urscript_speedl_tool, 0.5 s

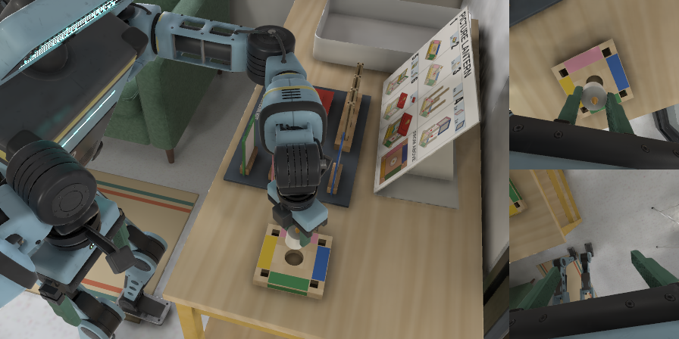R -215 613 339, 0 100 0, -39 0 -92, 110. L 83 799 545, 7 100 6, 62 1 -79, 36. Base. Camera 904, 0 75 66, 100 0 0

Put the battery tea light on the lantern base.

speedl(in_tool([0.000, 0.000, 0.000, 0.00, 0.00, 0.00]), a=5) # right
rq_move(0) # right
speedl(in_tool([-0.009, 0.005, 0.035, 0.00, 0.00, 0.00]), a=5) # left
rq_move(254) # left
set_base([0.000, 0.000, 0.000])
